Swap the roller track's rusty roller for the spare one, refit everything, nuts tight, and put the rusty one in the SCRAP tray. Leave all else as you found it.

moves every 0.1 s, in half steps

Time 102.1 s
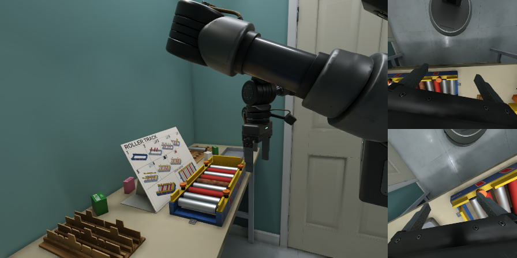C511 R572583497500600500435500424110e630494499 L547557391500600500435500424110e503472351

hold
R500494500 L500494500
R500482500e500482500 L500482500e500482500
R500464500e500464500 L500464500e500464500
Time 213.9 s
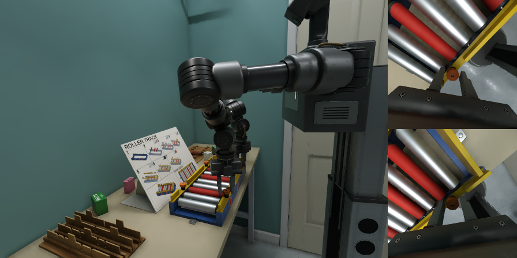C511 R555596484500600500575500567036e538498535 L527596421500600500599500515036e503495374

R500500500500380500500 L500500500500380500500
R502500499500380500500e497492495 L500500500500380500500e502504499
R500500500500380500500 L501500502500380500500
R500500500500380500500 L501500502500380500500
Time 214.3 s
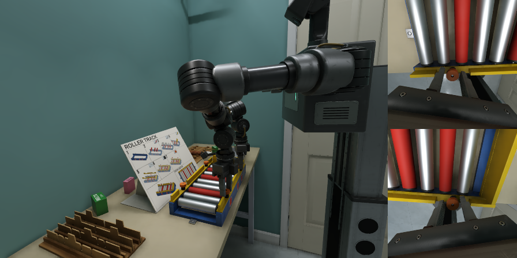C511 R555596484500600500501500600036e538496533 L527596421500600500556500583036e504496373

R501500502500380500500 L500500500500380500500
R500498500498380501500e499488498 L499500498498380501500
R500498500498380501500 L500498500498380501500
R500500500500382500500 L501500502500382500500e500504500
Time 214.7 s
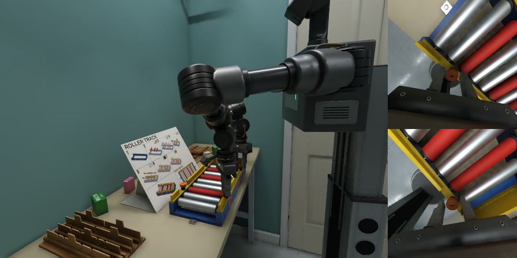C511 R555596484500600500427500568036e537494533 L527596421500600500476500597036e504499372

R501502502500382500500 L500500500500380500500
R500500500500382500500 L500500500500380500500
R500498500500380500500e497488495 L502500499500380500500
R502500499500380500500 L502500499500382500500
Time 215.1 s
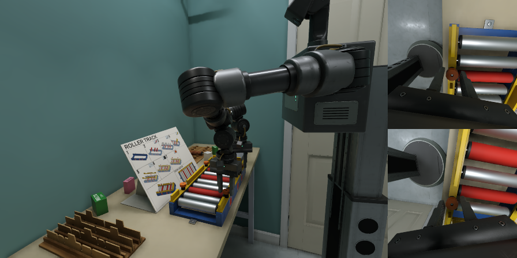C511 R555596484500600500400500493036e537493532 L527596421500600500412500548036e504500371

R502500499500380500500 L500498500500380500500e501504497
R500500500500380500500 L500500500500380500500
R498498501500382500500 L500500500500382500500
R500500500500388500486e497492495 L500500500500388500486
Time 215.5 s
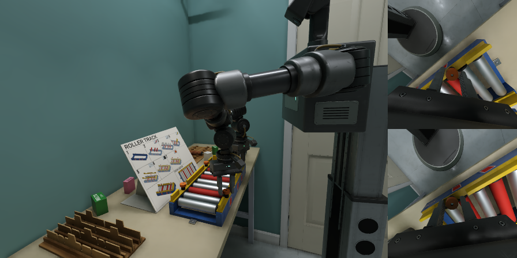C511 R555596484500600500438500421036e537492531 L527596421500600500405500468036e504502370

R502500499500428500500 L500500500500426500500
R502500499500470500500
L500500500500494500500
R500500500499508498500 L500500500500508500500
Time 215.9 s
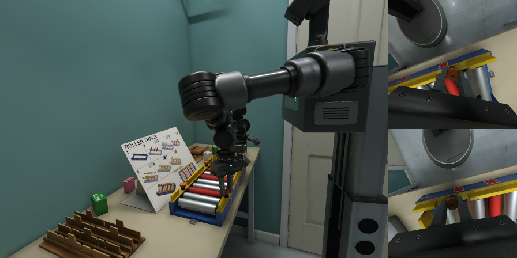C511 R555596484500600500457500410026e536491530 L527596421500600500415500447027e505503370

R500500500499550498500 L500500500500550500500e498490505
R500500500500596500500 L500500500500596500500
R500500500500624500500 L500500500500624500500
R500500500500630500500e501502502 L500500500500630500500
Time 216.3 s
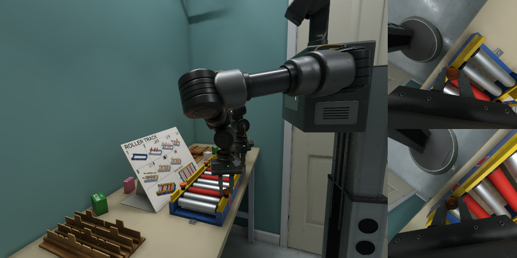C511 R555596484500600500411500454025e537493531 L527596421500600500400500510027e504502371

R500500500500628500500 L499500498500630500500
R499500498500630500500 L499500498500630500500e498488505
R499500498500630500500 L497500499500630500500
R499500498500630500500 L497500499500630500500
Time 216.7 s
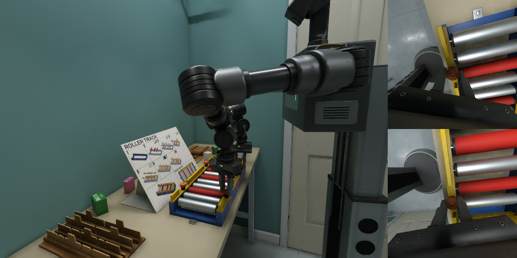C511 R555596484500600500409500541025e537494532 L527596421500600500446500584027e504500371

R499500498500628500500 L497500499500628500500e499486510
R499500498500628500500 L497500499500628500500
R497500499500630500500e500504504 L498500501500630500500
R497500499500630500500 L498500501500630500500
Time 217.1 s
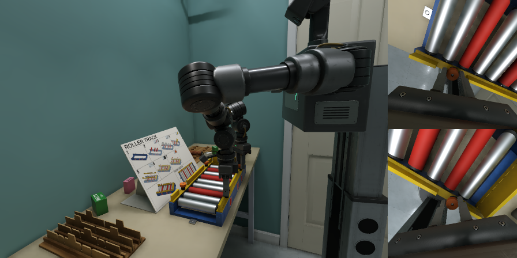C511 R555596484500600500475500597025e538496533 L527596421500600500532500595027e504498372

R497500499500630500500 L498500501500630500500
R497500499500630500500e500506504 L498500501500628500500
R498500501500630500500 L498500501500630500500
R498500501500630500500 L498500501500630500500e498486508
